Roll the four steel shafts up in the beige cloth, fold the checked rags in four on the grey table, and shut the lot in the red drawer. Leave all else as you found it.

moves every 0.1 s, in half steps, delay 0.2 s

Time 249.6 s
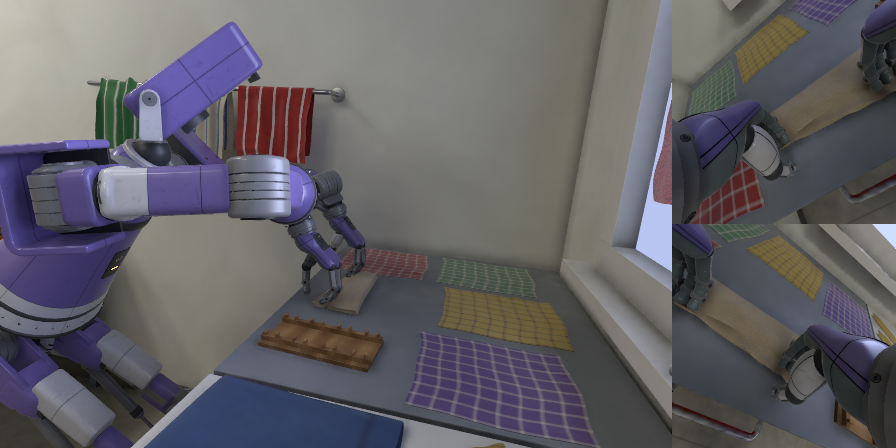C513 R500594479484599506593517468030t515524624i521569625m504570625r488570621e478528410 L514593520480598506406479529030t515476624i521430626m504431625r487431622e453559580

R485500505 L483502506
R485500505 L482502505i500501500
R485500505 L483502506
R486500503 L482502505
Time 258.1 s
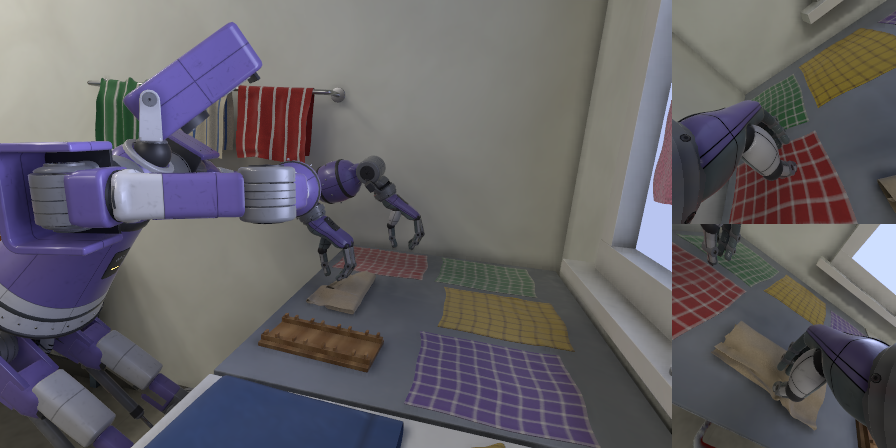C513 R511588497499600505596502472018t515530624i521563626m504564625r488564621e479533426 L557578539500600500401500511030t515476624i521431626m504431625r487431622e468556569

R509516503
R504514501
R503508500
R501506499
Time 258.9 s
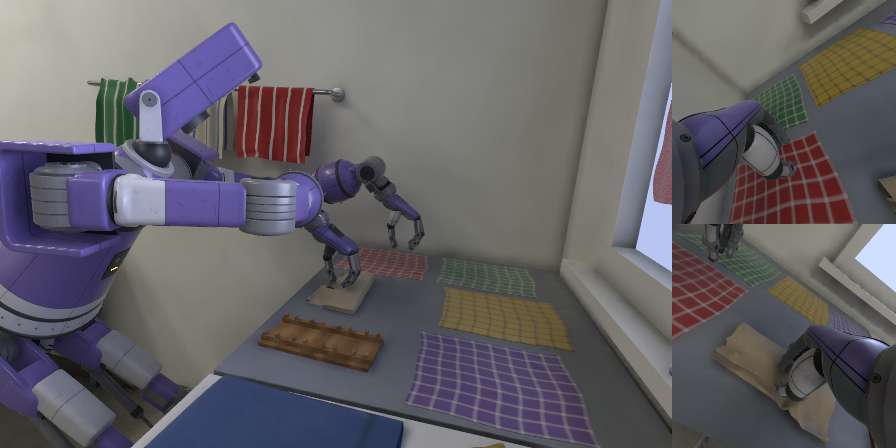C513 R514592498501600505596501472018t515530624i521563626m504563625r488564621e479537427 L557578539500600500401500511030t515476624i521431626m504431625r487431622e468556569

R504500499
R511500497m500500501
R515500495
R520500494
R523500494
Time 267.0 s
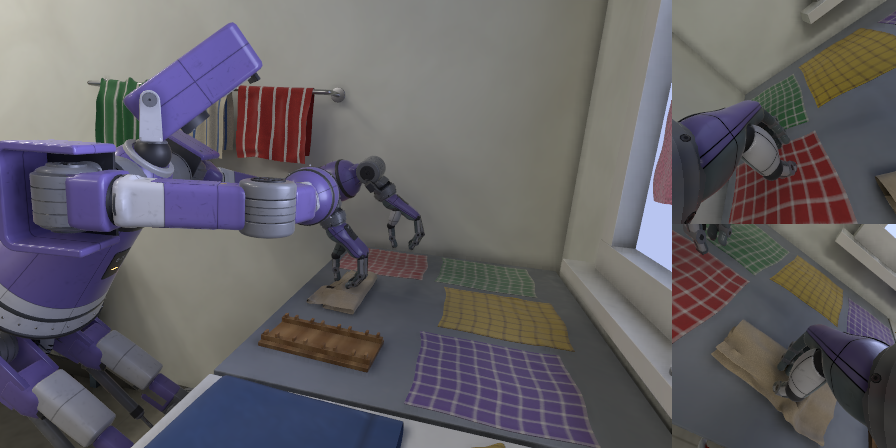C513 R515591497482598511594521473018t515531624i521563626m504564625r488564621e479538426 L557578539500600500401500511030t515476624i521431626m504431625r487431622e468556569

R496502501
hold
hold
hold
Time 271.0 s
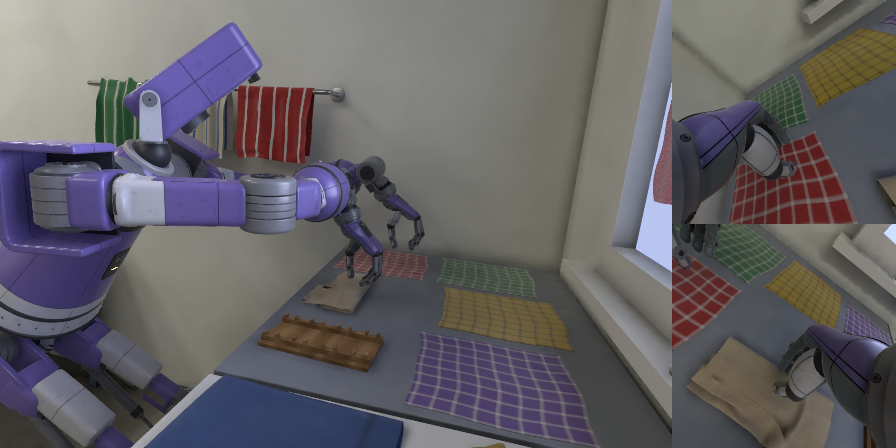C513 R525589494481598511594521473018t515531624i521563626m504564625r488564621e479537427 L557578539500600500401500511030t515476624i521431626m504431625r487431622e468556569

R486510503
R479502505
R477500506
R480500506
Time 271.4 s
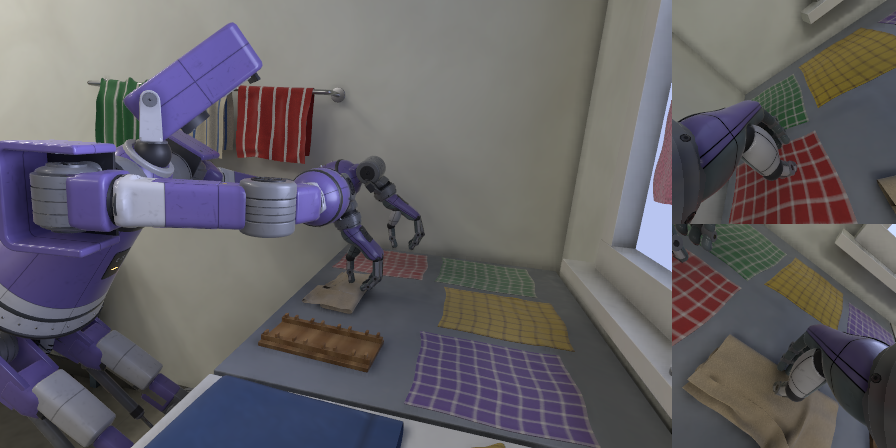C513 R523591495482598511594521473018t515531624i521563626m504564625r488564621e479538426 L557578539500600500401500511030t515476624i521431626m504431625r487431622e468556569

R483500506
R486500503
R489500503
R493500502
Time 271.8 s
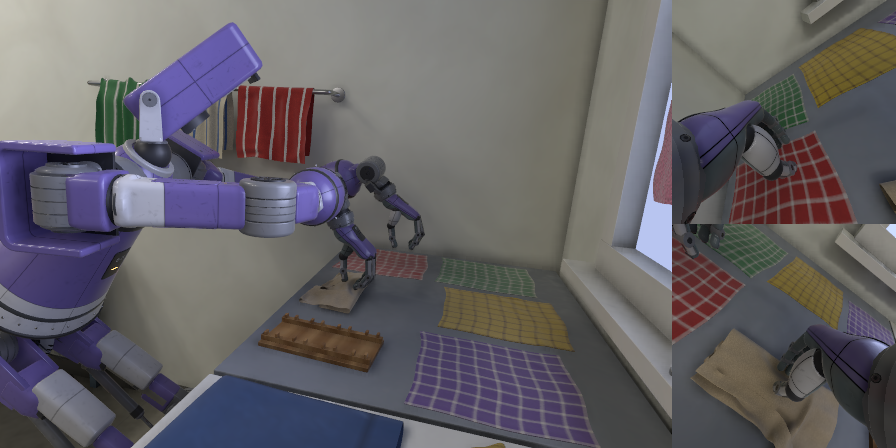C513 R520591496482598511594521473018t515531624i521563625m504564625r488564621e479538426 L557578539500600500401500511030t515476624i521431626m504431625r487431622e468556569

R494500503
Rm500499500
hold
hold
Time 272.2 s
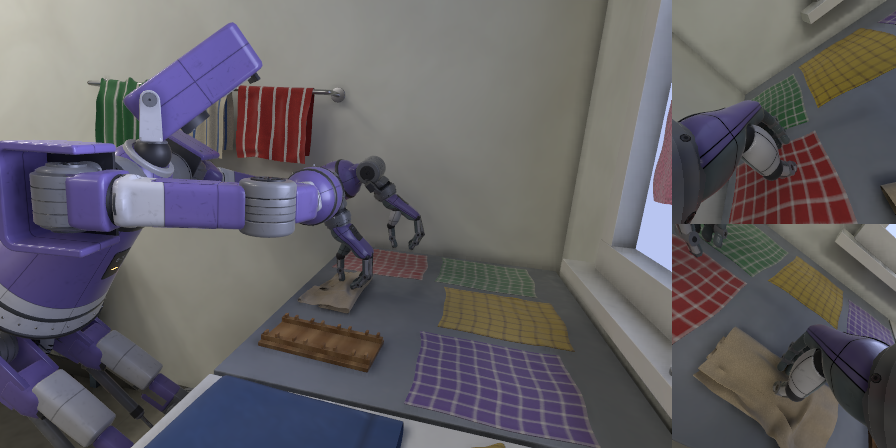C513 R519591496482598511594521473018t515531624i521563626m504564625r488564621e479537426 L557578539500600500401500511030t515476624i521431626m504431625r487431622e468556569

hold
hold
hold
hold
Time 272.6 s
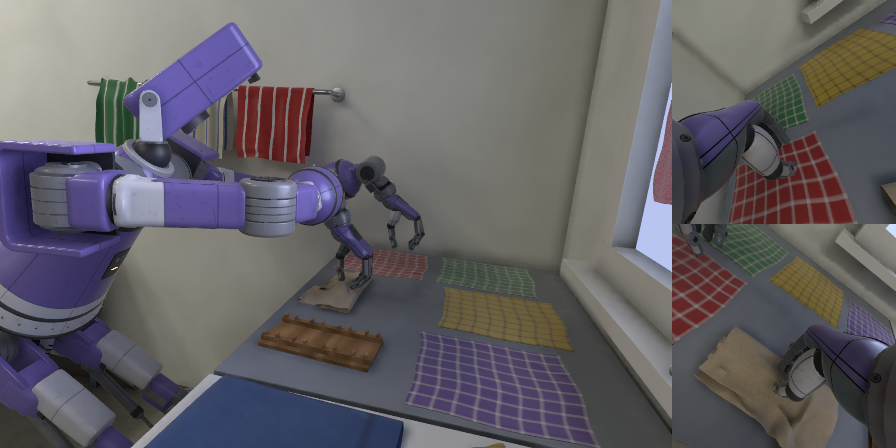C513 R519591496482598511594521473017t515531624i521563626m504563625r488564621e479537426 L557578539500600500401500511030t515476624i521431626m504431625r487431622e468556569

hold
hold
hold
hold
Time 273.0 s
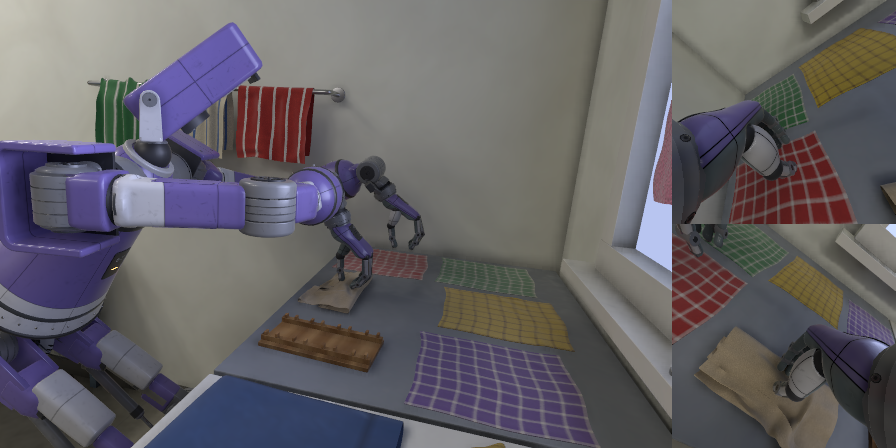C513 R519591496482598511594521473017t515531624i521563626m504563625r488564621e479537426 L557578539500600500401500511030t515476624i521431626m504431625r487431622e468556569

hold
hold
Ri501501499
hold
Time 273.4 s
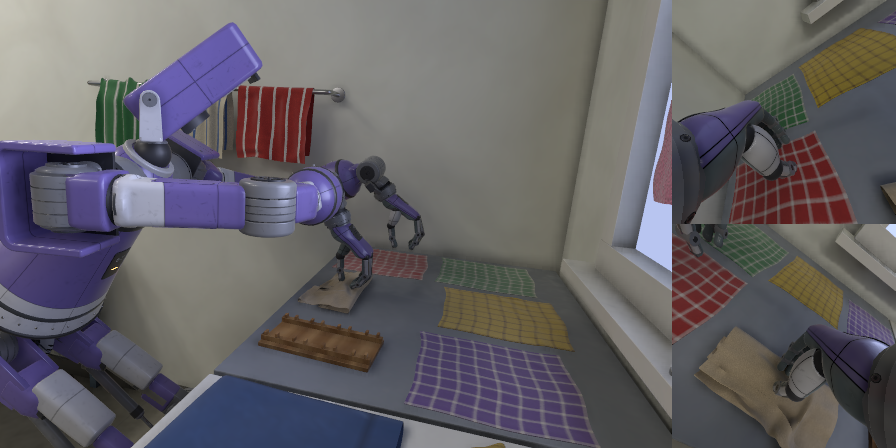C513 R519591496482598511594521473017t515531624i521563626m504563625r488564621e479537426 L557578539500600500401500511030t515476624i521431626m504431625r487431622e468556569

hold
Ri500500501
hold
hold
hold
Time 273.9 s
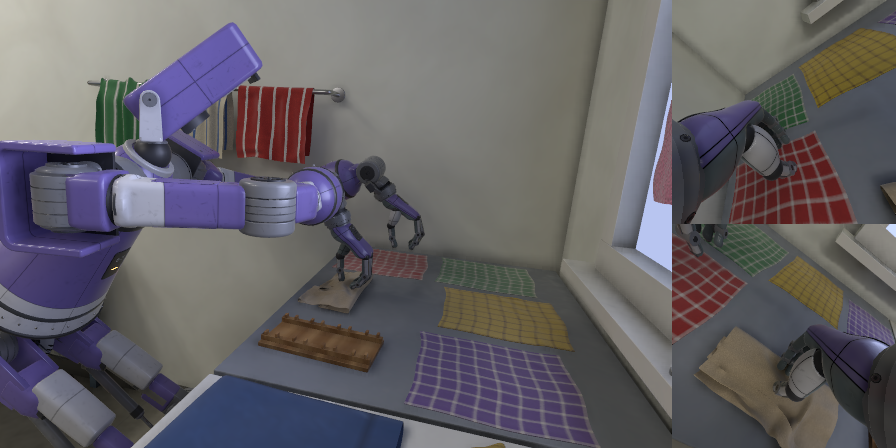C513 R519591496481598511594521473018t515531624i522564625m504563625r488564621e479537426 L557578539500600500401500511030t515476624i521431626m504431625r487431622e468556569

Ri499500500
R500498500
R500496500
R497492500
R496486501e500500500
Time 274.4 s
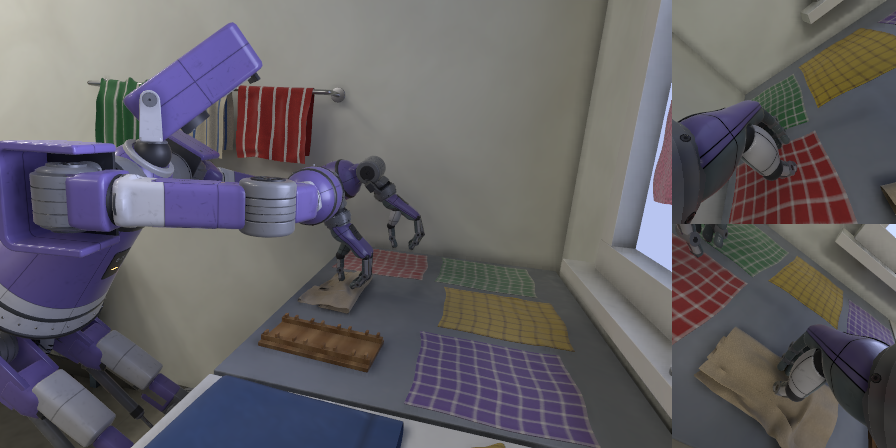C513 R519591496481598511594521473017t515531624i521564626m504563625r488564621e479537426 L557578539500600500401500511030t515476624i521431626m504431625r487431622e468556569

R492484503499500496500
R482490505498500490500
R475496506498500487500
R472498506498500487500
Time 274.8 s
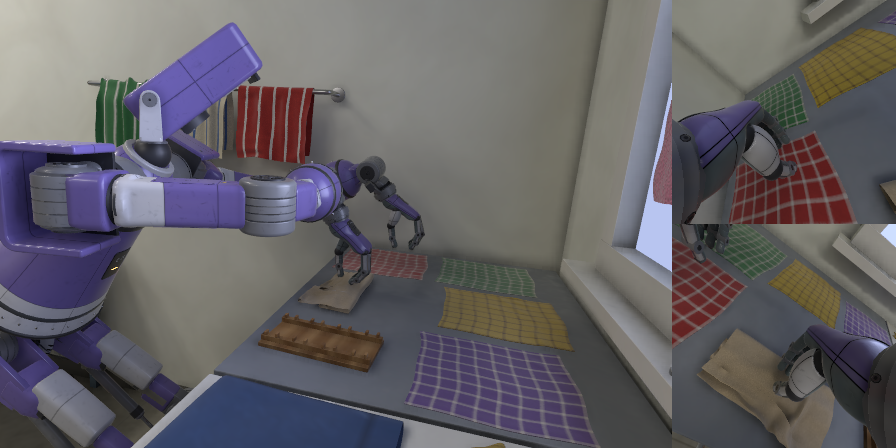C513 R517588497485598510595518473017t515531624i521564626m504563625r488564621e479537426 L557578539500600500401500511030t515476624i521431626m504431625r487431622e468556569

R473502508498500487500
R476508507497500486500
R483512506497500489500
R490516504497500492500
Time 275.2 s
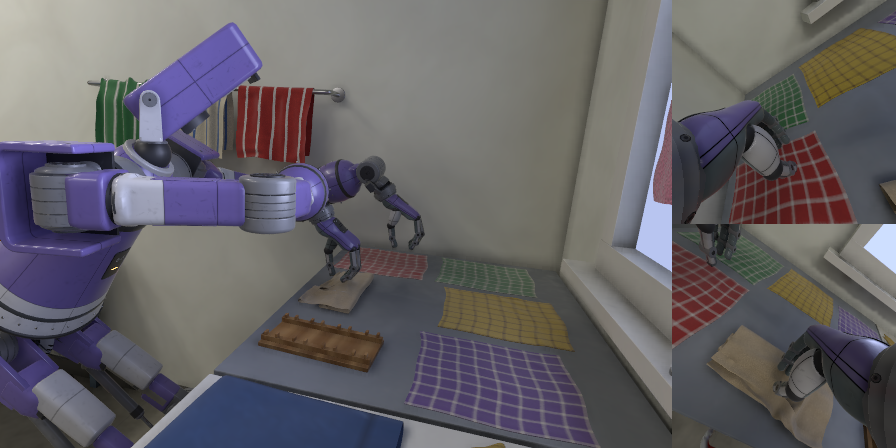C513 R512589498494599509596508472017t515531624i521564626m504563625r488564621e479536426 L557578539500600500401500511030t515476624i521431626m504431625r487431622e468556569

R496516501497500494500
R499512499499500496500
R499508499
R500506500500500497500
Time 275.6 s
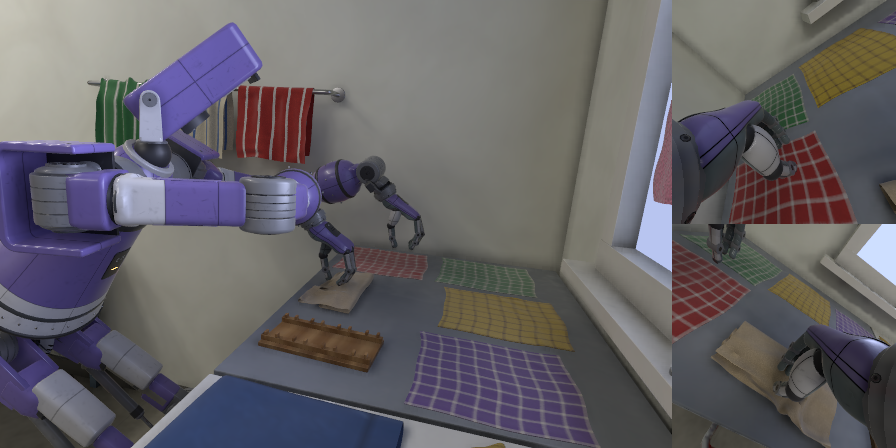C513 R511592499499600507596503472017t515531624i521564626m504563625r488564621e479537427 L557578539500600500401500511030t515476624i521431626m504431625r487431622e468556569

hold
R500504500m500501500
Ri501501500
hold
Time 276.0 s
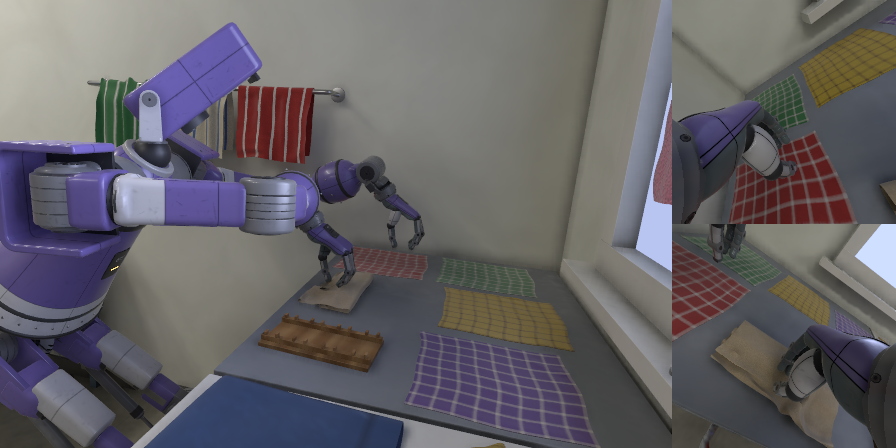C513 R511592499501600507596501472017t515531624i521562625m504562625r488564621e479537427 L557578539500600500401500511030t515476624i521431626m504431625r487431622e468556569

Rm500501501
hold
Rm499502501
R503502500i500502500m499502501
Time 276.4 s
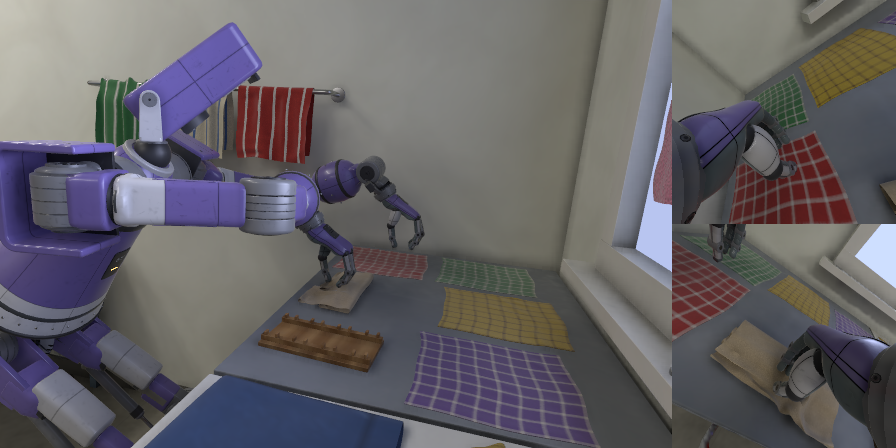C513 R511592499501600507596501472017t515531624i521562625m504562625r488564621e479537427 L557578539500600500401500511030t515476624i521431626m504431625r487431622e468556569

R504502499i500502501
R510502496m500503501
R517502494i500502501
R523504494
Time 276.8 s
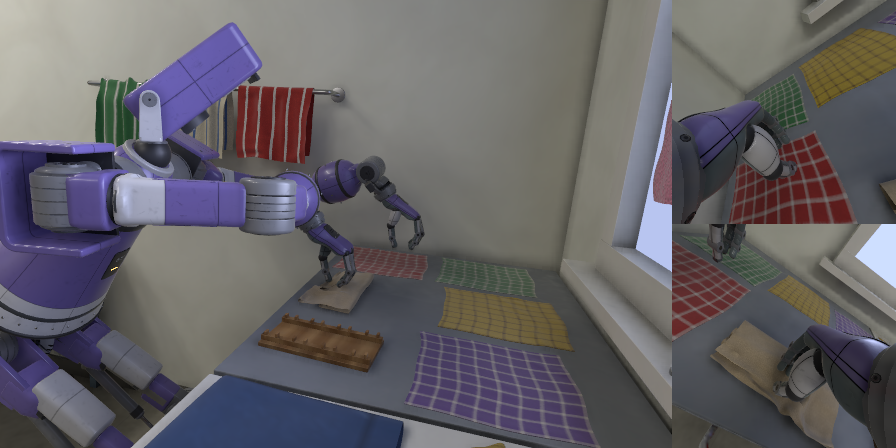C513 R511592498501600507596501473017t515531624i521562625m504562625r488564621e479537427 L557578539500600500401500511030t515476624i521431626m504431625r487431622e468556569

R527504492m500503502e500514494
R528504491e500522494
R528504491i500499500e500522494
R528504491e500514494
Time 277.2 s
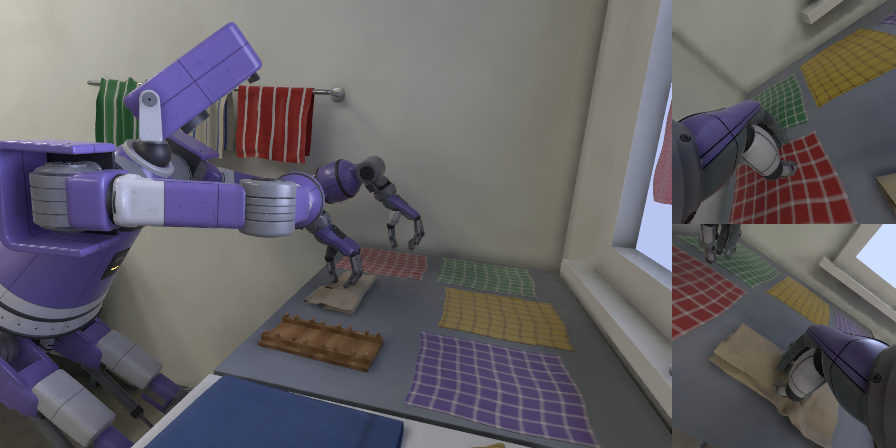C513 R516592497501600507596501472018t515531624i521564626m504563625r488564621e479539426 L557578539500600500401500511030t515476624i521431626m504431625r487431622e468556569

R528506491
R528506491
R528506491
R527504492m500504501
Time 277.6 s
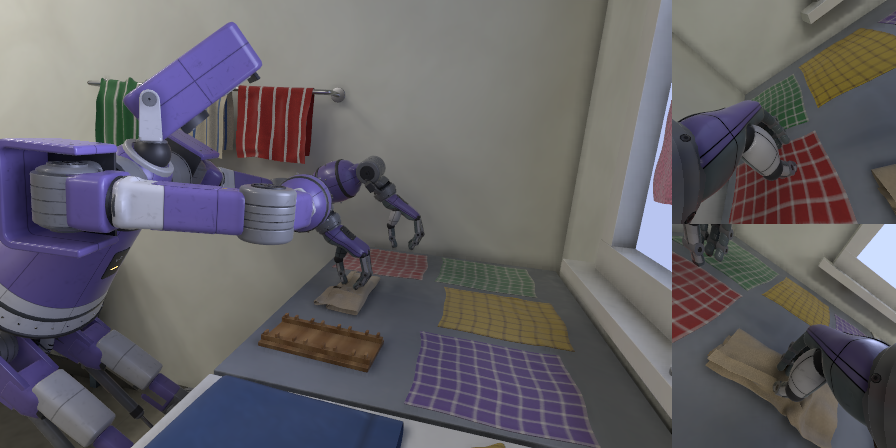C513 R522592495501600507596501472017t515531624i521563626m504563625r488564621e479540425 L557578539500600500401500511030t515476624i521431626m504431625r487431622e468556569

R523504494
R515506495i500501500
R511506497
hold
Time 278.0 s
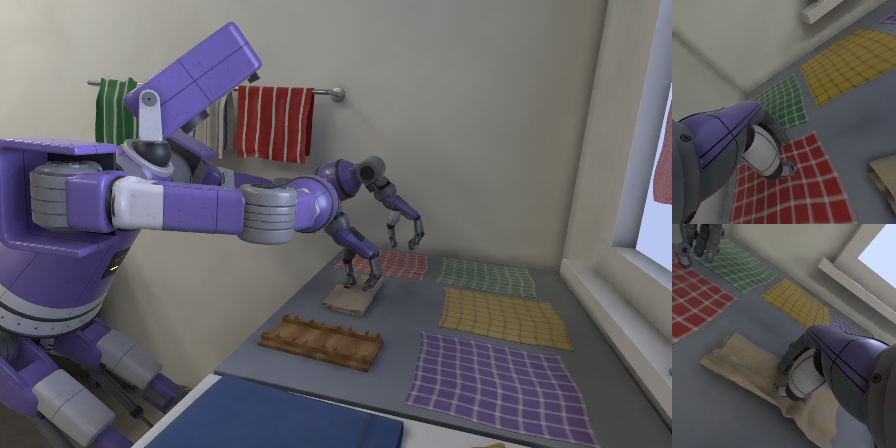C513 R526592494501600507596501472017t515531624i521563626m504563625r488564621e479540425 L557578539500600500401500511030t515476624i521431626m504431625r487431622e468556569

hold
R500504500
Rm500501501
Rt500499501m500500501
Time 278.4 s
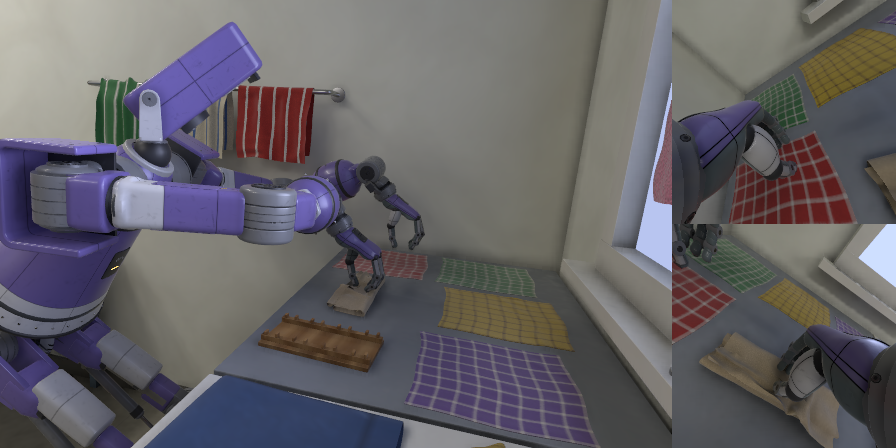C513 R527592494501600507596501472019t515531624i521564626m504566626r488564621e479540425 L557578539500600500401500511030t515476624i521431626m504431625r487431622e468556569

hold
Rm500499500
hold
Rm500500499
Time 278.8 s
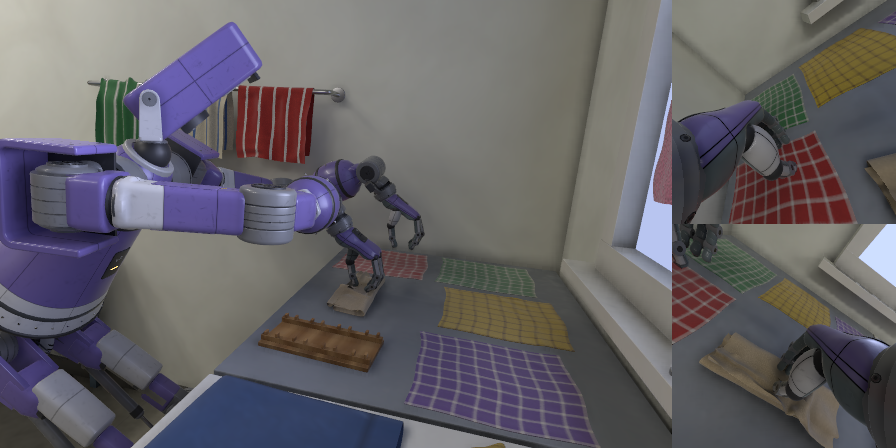C513 R527592494501600507596501472018t515530625i521564626m504565626r488564621e479540425 L557578539500600500401500511030t515476624i521431626m504431625r487431622e468556569

Rm500500499
hold
hold
Rm500499500
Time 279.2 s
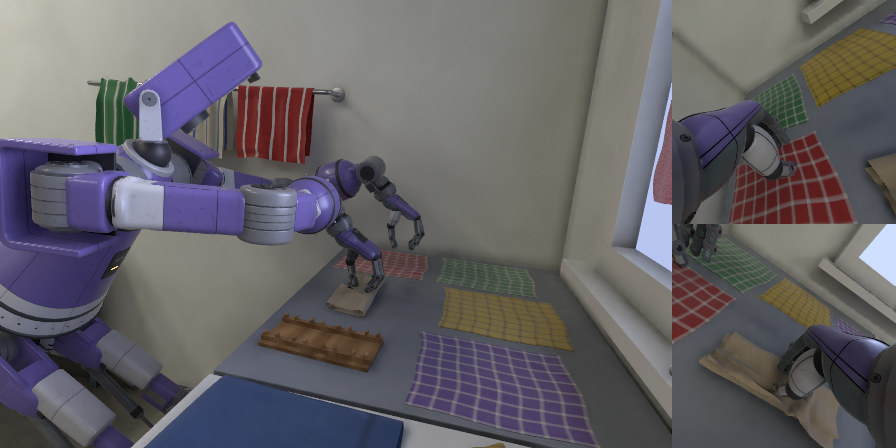C513 R527593494500600507596501472018t515531625i521563626m504564625r488564621e479540425 L557578539500600500401500511030t515476624i521431626m504431625r487431622e468556569

hold
Rt499499500
hold
hold
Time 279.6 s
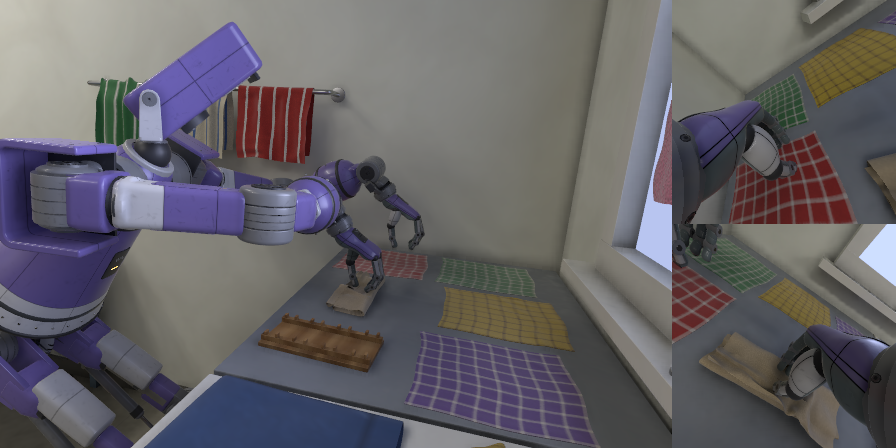C513 R527593494500600507596502472018t515531625i521563626m504563625r488564621e479541425 L557578539500600500401500511030t515476624i521431626m504431625r487431622e468556569

hold
R503500500
R507500498
R511500497
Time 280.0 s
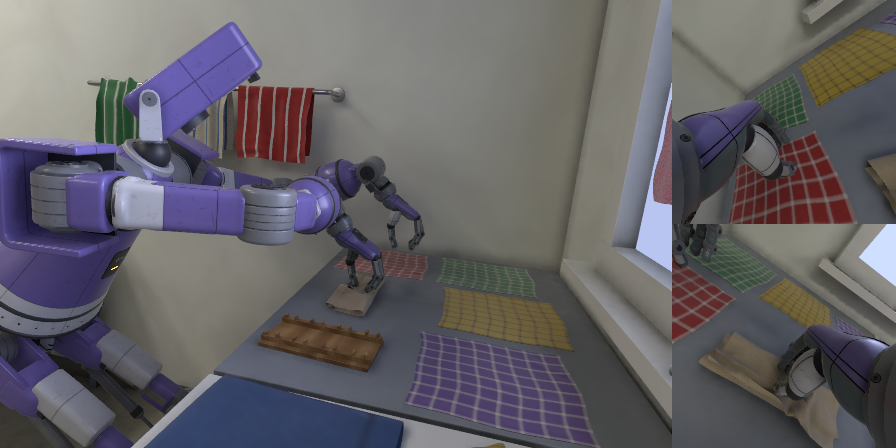C513 R527593494500600507596502472018t515530625i521563626m504563625r488564621e479541425 L557578539500600500401500511030t515476624i521431626m504431625r487431622e468556569

R515500495
R520502494t500499499
R524502493m500501500
R527504492
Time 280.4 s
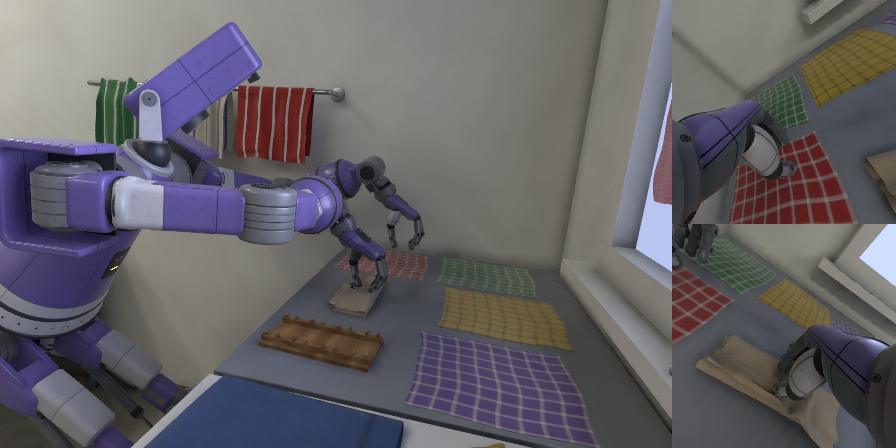C513 R530592493500600507596502472018t515529624i521563625m504562625r488564621e479540425 L557578539500600500401500511030t515476624i521431626m504431625r487431622e468556569

R528504491t501501500
R527504492t501502500i500499500m500501501r500496500
R527504492t501507499i500496499m500500501r500494500
R527502492t501510498i500494498m500497499
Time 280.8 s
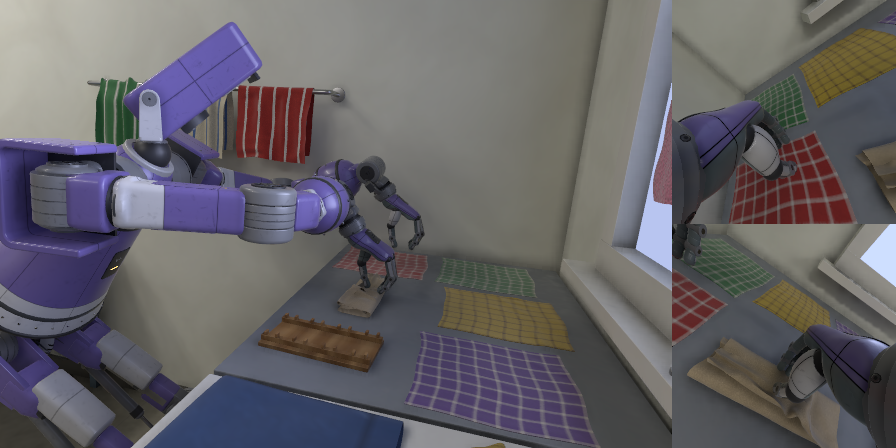C513 R535592491500600507596502472018t515530624i521563625m504563625r488563621e479540426 L557578539500600500401500511030t515476624i521431626m504431625r487431622e468556569

R528504491t501508498r500497500
R524502493t500502500i500498500m500498500r500498500
R518500495t499493502i500505502m500503501r500506500
R514502497t499490503
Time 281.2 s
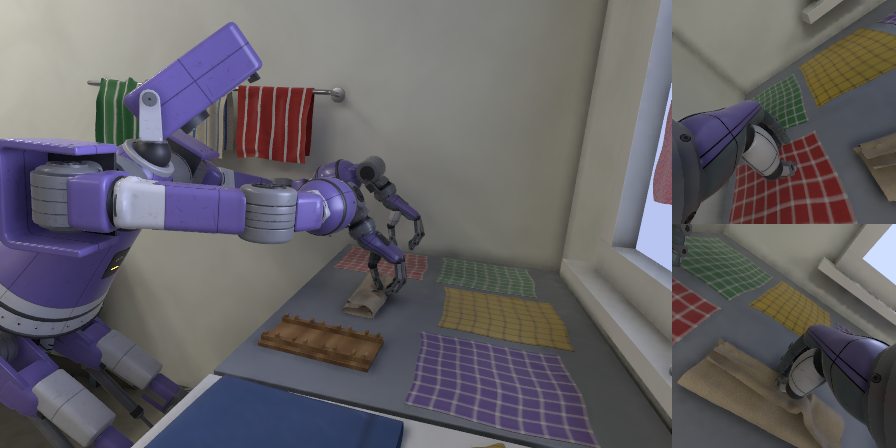C513 R541592490500600507596502473006t516538622i521558624m504560624r488558621e479540427 L557578539500600500401500511030t515476624i521431626m504431625r487431622e468556569

R510502498t499490503
Rt499492502i500502500
hold
hold
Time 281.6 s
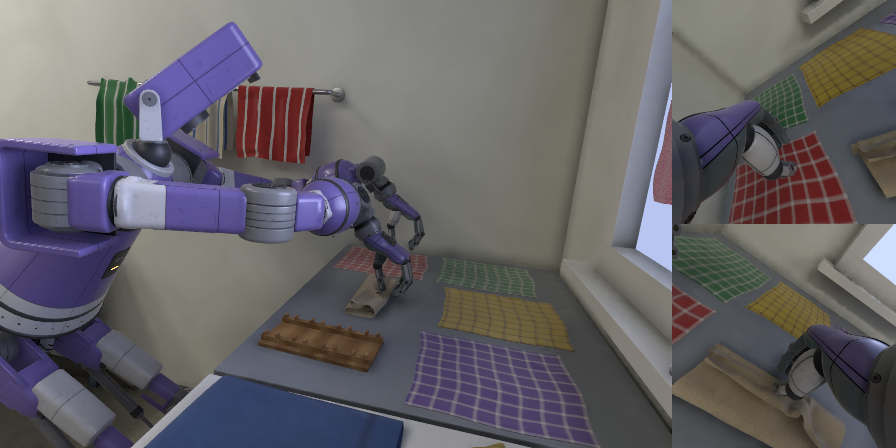C513 R543592489500600507596502472018t515530625i521563626m504563625r488564621e479540428 L557578539500600500401500511030t515476624i521431626m504431625r487431622e468556569

hold
R499498501t499496500
R499494501500500503500
R497486500501500504500
R496478501503500506500t500499500
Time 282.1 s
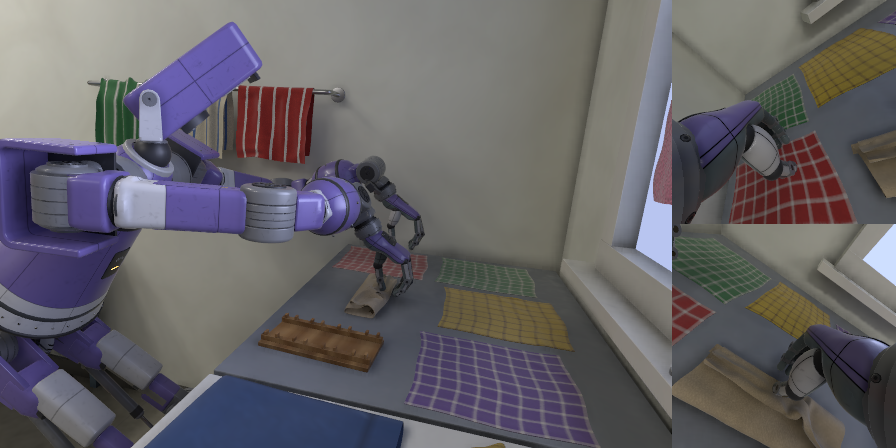C513 R543592489500600507596502473021t514528625i521563625m504563625r488564621e479540428 L557578539500600500401500511030t515476624i521431626m504431625r487431622e468556569

R486476503503500506500t501503500
R476478507500500506500
R463488509t501503500
R458496512500500500500
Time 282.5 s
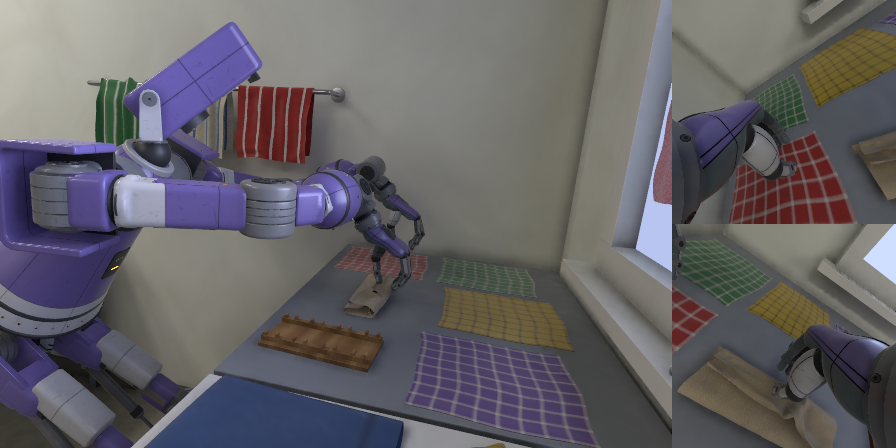C513 R540588490496600509596506472020t515529625i521563625m504563625r488564621e479538427 L557578539500600500401500511030t515476624i521431626m504431625r487431622e468556569

R456500511
R462500511
R463500512499500499500
R465502511
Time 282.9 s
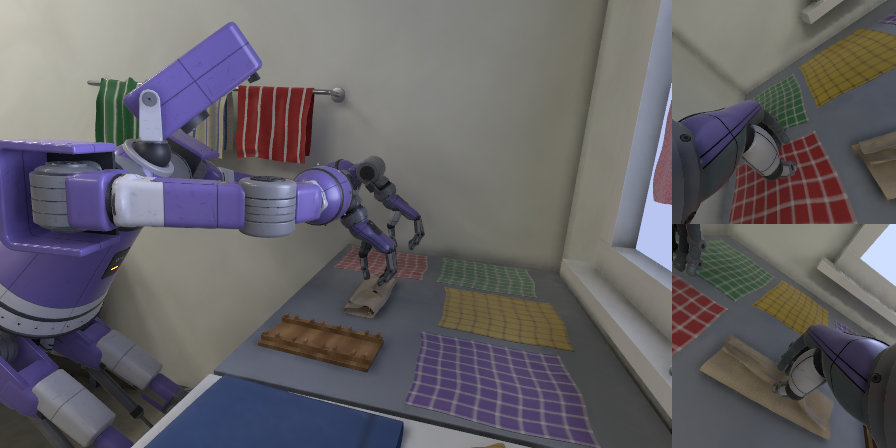C513 R531587492496600509596506472018t515530625i521563625m504563625r488564621e479537425 L557578539500600500401500511030t515476624i521431626m504431625r487431622e468556569

R469504509
R473506508500500500500
R479512505499500499500
R486516503500500497500
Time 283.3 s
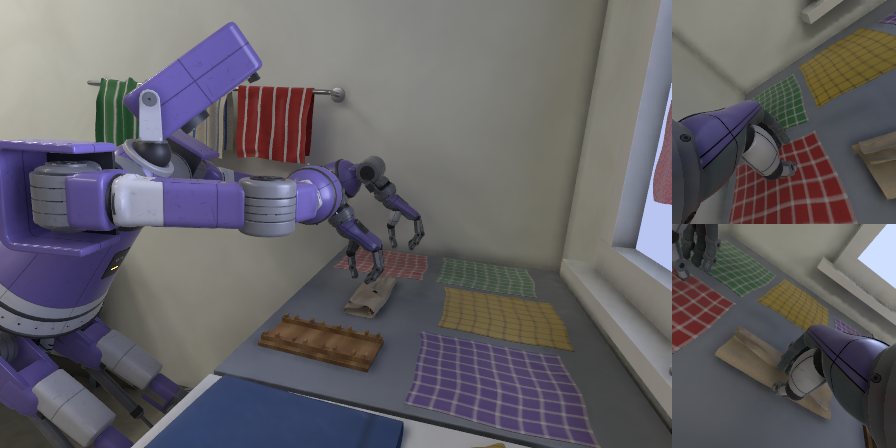C513 R525588494497600508596505472018t515530625i521563625m504563625r488564621e479537425 L557578539500600500401500511030t515476624i521431626m504431625r487431622e468556569

R493518502500500497500
R496516501
R497514503499500499500
R499510501
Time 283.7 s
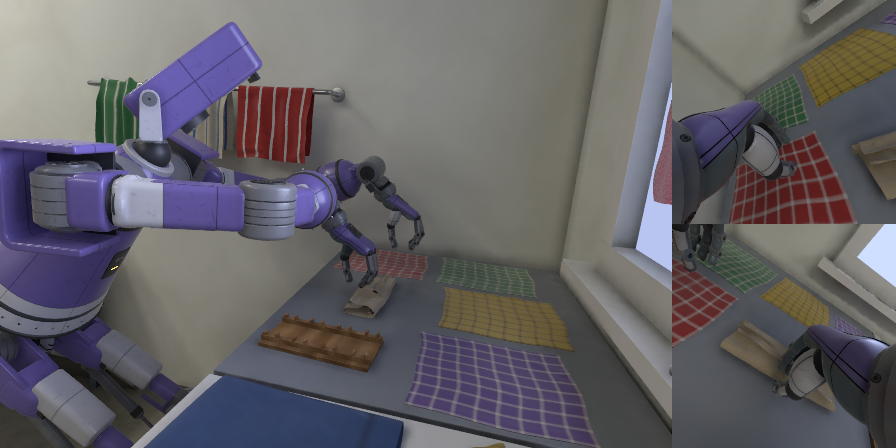C513 R523591495499600508596503472018t515530625i521563625m504563625r488564621e479539425 L557578539500600500401500511030t515476624i521431626m504431625r487431622e468556569

R500508500
hold
hold
R500504500500500500500
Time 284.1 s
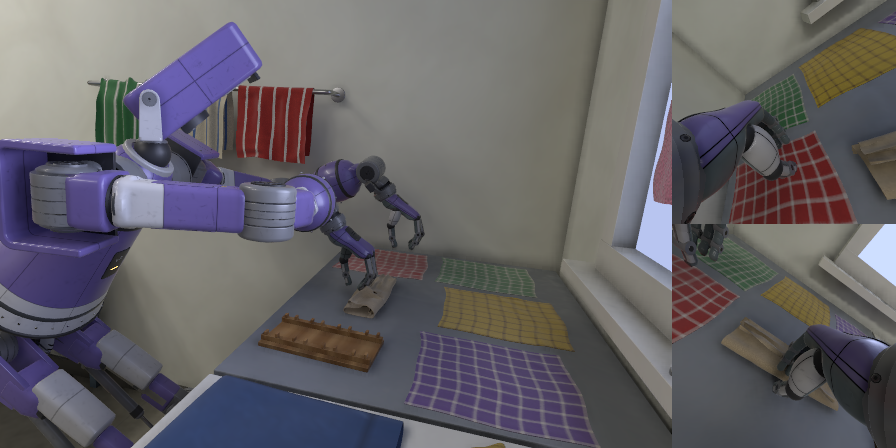C513 R523592495500600507596502472018t515530625i521563625m504562625r488564621e479539425 L557578539500600500401500511030t515476624i521431626m504431625r487431622e468556569

Rm500502501
hold
hold
R501504499
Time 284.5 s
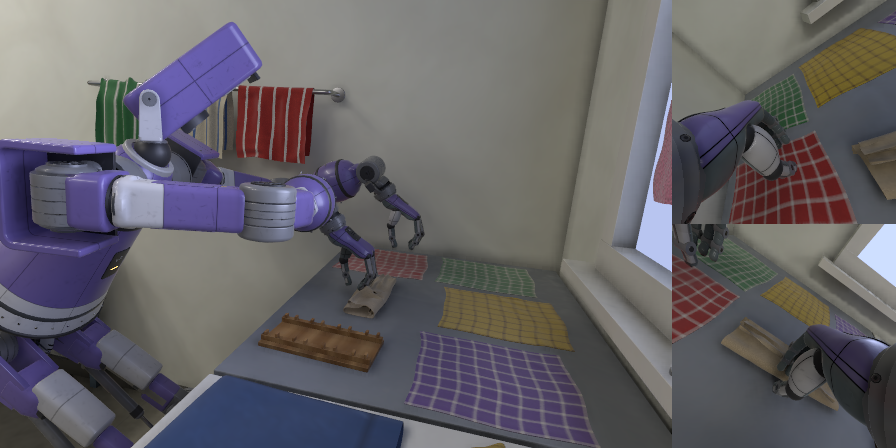C513 R523592495500600507596502472018t515530625i521563625m504562625r488564621e479539425 L557578539500600500401500511030t515476624i521431626m504431625r487431622e468556569

R506504497
R511504497m499503502
R517504494
R523504494
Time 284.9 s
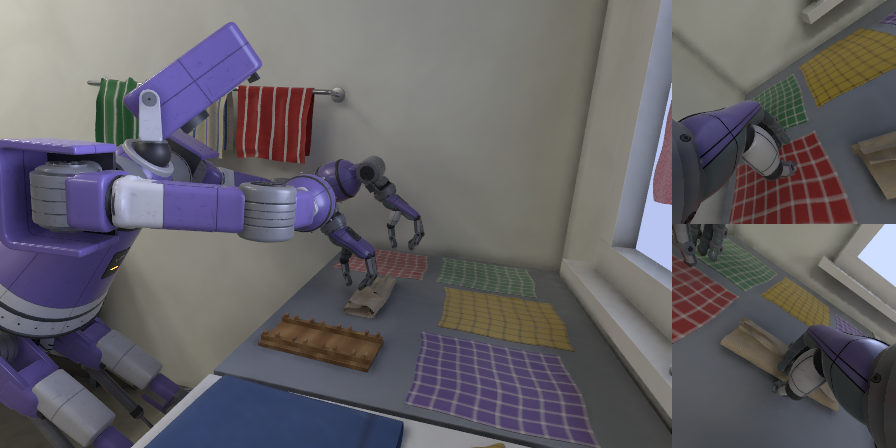C513 R524592495500600507596502472017t515530625i521563625m504561624r488564621e479539425 L557578539500600500401500511030t515476624i521431626m504431625r487431622e468556569

R527504492m500505502
R527504492m500503501
R528504491m500504502
R530504490m500505502
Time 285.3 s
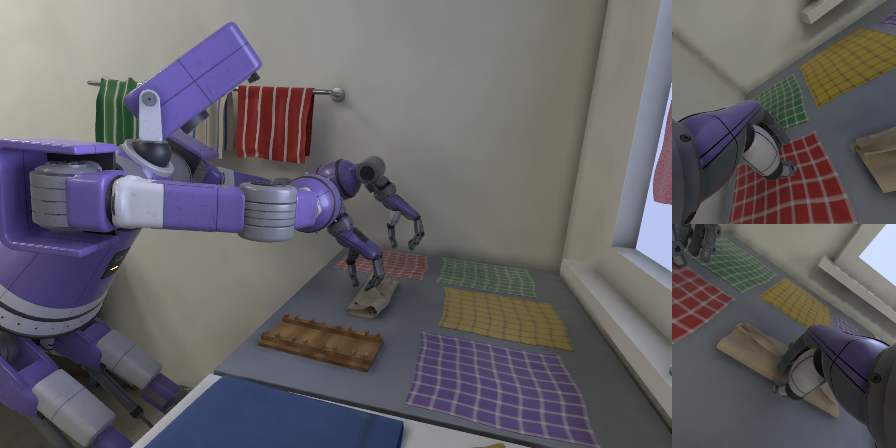C513 R528592493500600507596502472017t515530625i521562625m504562625r488564621e479539425 L557578539500600500401500511030t515476624i521431626m504431625r487431622e468556569

R530506492m500506503
R530504492
R527504492
R524504493m500505502
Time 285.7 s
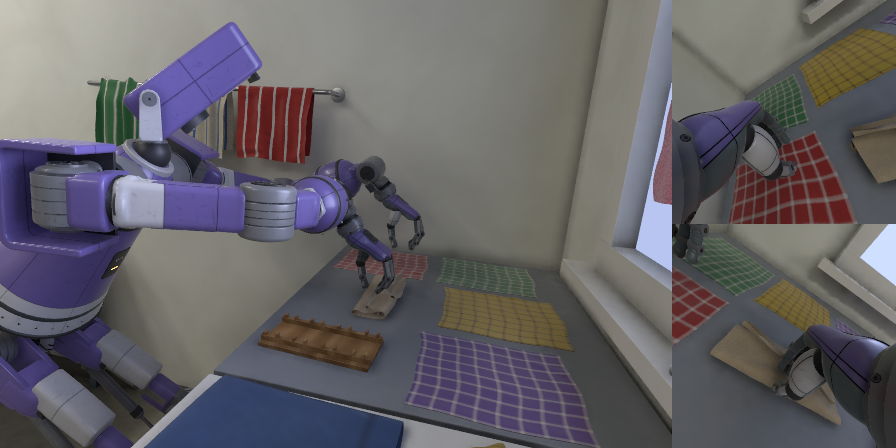C513 R534592492500600507596502472018t515530625i521563625m504563625r488564621e479539426 L557578539500600500401500511030t515476624i521431626m504431625r487431622e468556569

R521506493
R515506495
R510508498m500506502
hold
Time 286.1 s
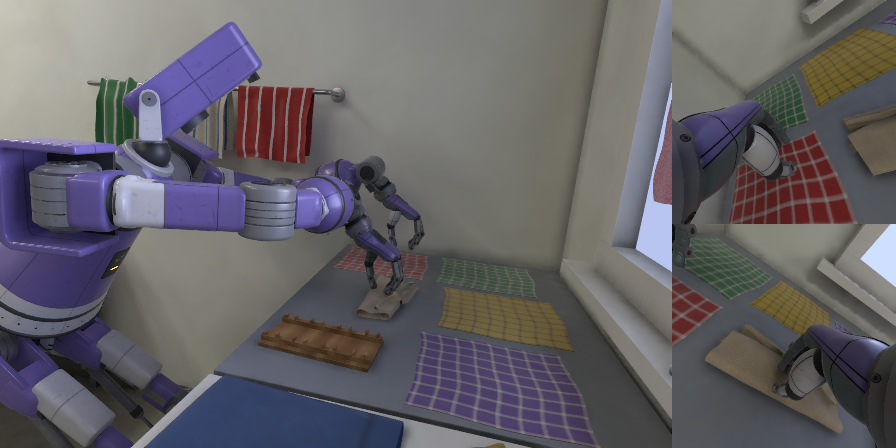C513 R538592490500600507596502472019t515530625i521563625m504565626r488564621e479539427 L557578539500600500401500511030t515476624i521431626m504431625r487431622e468556569

Rt500501499m500503501
hold
Rm500502501
Rm500501501
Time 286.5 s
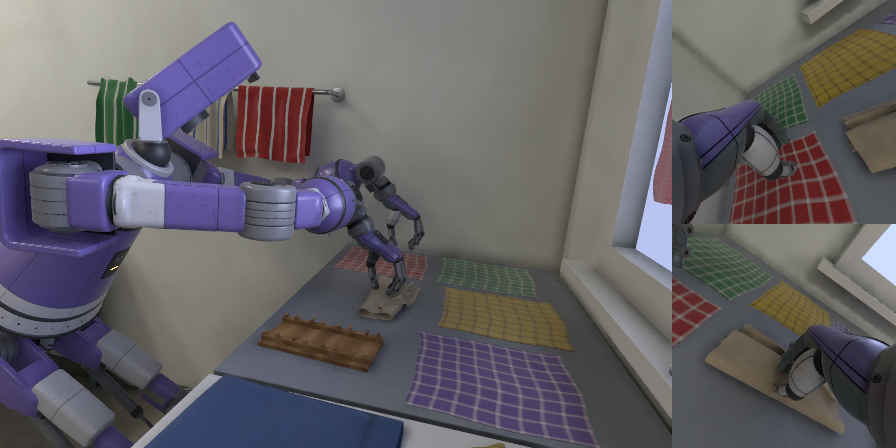C513 R539592491500600507596502472019t515531624i521563625m504566626r488564621e479539427 L557578539500600500401500511030t515476624i521431626m504431625r487431622e468556569

hold
Rt500499500
R501504499500500500500m500501500
Rm499500500
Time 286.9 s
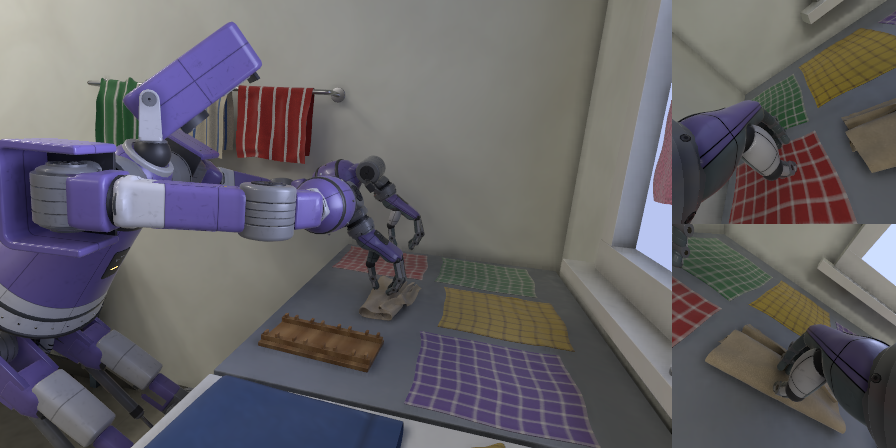C513 R539592490500600507596502472019t515531624i521563625m504565626r488564621e479539427 L557578539500600500401500511030t515476624i521431626m504431625r487431622e468556569

R503504497t500500501m500499500
R506504497
R511504497
R517506494
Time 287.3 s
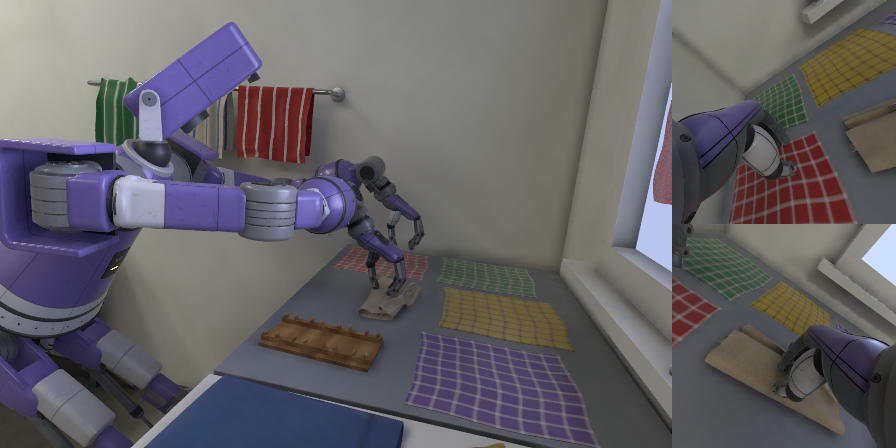C513 R539592490500600507596502472019t515530625i521563625m504564626r488564621e479539427 L557578539500600500401500511030t515476624i521431626m504431625r487431622e468556569

R521506493
R524504493m500501500
R527504492
R527504492m500503501
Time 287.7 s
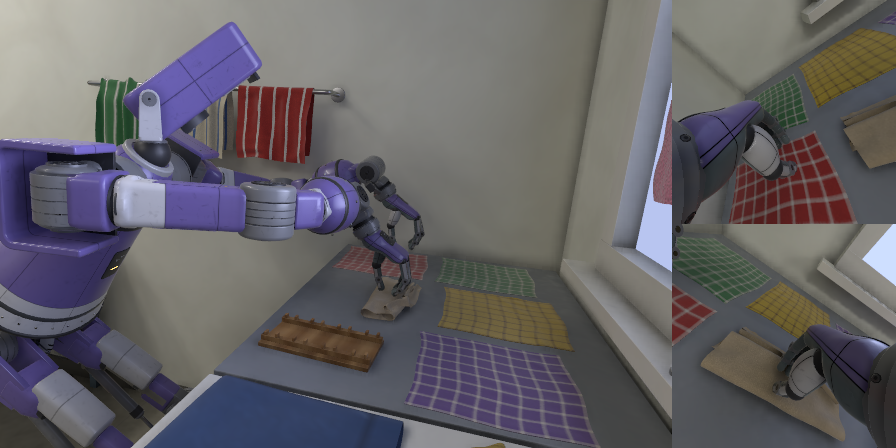C513 R543592489500600507596502472017t515530625i521562625m504562625r488564621e479540428 L557578539500600500401500511030t515476624i521431626m504431625r487431622e468556569

R527506492
R527506492
R527502492m499500500
R527502492t500501499m500499500
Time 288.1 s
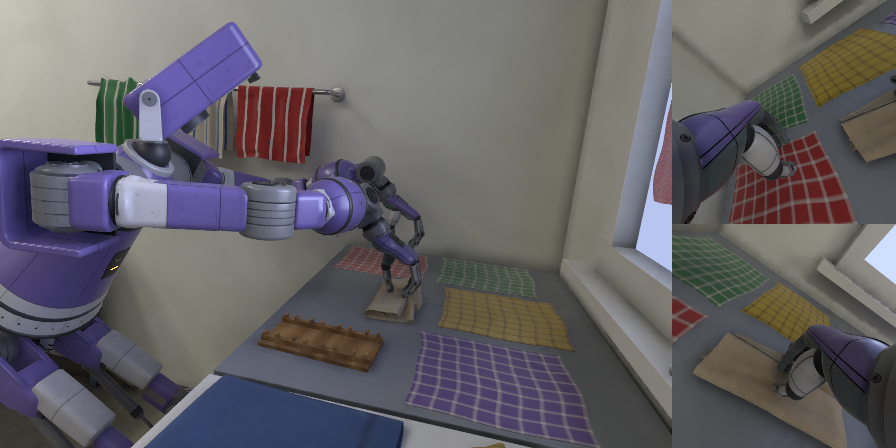C513 R549592488500600507596502472019t515530625i521563625m504564626r488564621e479540430 L557578539500600500401500511030t515476624i521431626m504431625r487431622e468556569

R527502492
R525502491
R521504493
R518504495
